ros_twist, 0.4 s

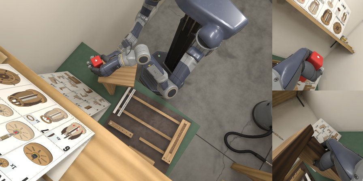R 554 -27 1067, 61 72 -32, 76 -64 1, 22, tips 15 25 125, 22 62 126, 4 62 125, -14 61 122, -28 59 109. L 621 -2 1360, 50 -83 -26, -86 -51 -5, 8, tips 18 -29 122, 21 -58 122, 4 -47 122, -12 -53 121, -28 -70 109. Base. Camera 632 376 2103, -14 -20 -97, -82 57 0

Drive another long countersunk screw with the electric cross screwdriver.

right_twist: {linear: {x: -0.001, y: 0.000, z: 0.001}, angular: {x: 0.00, y: 0.00, z: 0.00}}
right_gripper: {position: 0.007}
right_thumb: {thumb_x: 0.000, thumb_y: 0.000, thumb_z: 0.000}
right_index: {index_x: 0.000, index_y: 0.000, index_z: 0.000}
right_middle: {middle_x: 0.000, middle_y: 0.000, middle_z: 0.000}
right_ring: {ring_x: 0.000, ring_y: 0.000, ring_z: 0.000}
right_little: {little_x: 0.000, little_y: 0.000, little_z: 0.000}
left_twist: {linear: {x: 0.005, y: 0.049, z: 0.056}, angular: {x: -0.01, y: 0.00, z: 0.05}}
left_gripper: {position: 0.000}
left_thumb: {thumb_x: 0.004, thumb_y: -0.002, thumb_z: 0.001}
left_index: {index_x: -0.001, index_y: -0.002, index_z: 0.003}
left_middle: {middle_x: 0.000, middle_y: 0.000, middle_z: 0.000}
left_ring: {ring_x: -0.002, ring_y: -0.003, ring_z: 0.000}
left_little: {little_x: 0.000, little_y: 0.000, little_z: 0.000}
cmd_vel: {linear: {x: 0.000, y: 0.000}, angular: {z: 0.000}}
